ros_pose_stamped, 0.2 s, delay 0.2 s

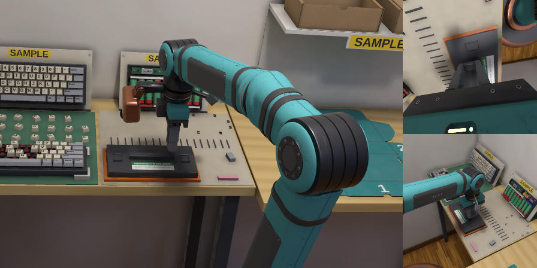R 466 -36 64, 0 -1 -100, -94 33 0, 27. Camera -721 670 917, 72 -47 -51, -49 -86 12
pose: {position: {x: 0.4663, y: -0.0362, z: 0.0640}, orientation: {x: 0.577, y: -0.817, z: 0.003, w: 0.003}}
gripper: {position: 0.0267}

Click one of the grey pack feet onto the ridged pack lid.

pose: {position: {x: 0.4921, y: 0.0605, z: 0.0625}, orientation: {x: 0.571, y: -0.821, z: 0.002, w: -0.001}}
gripper: {position: 0.0000}
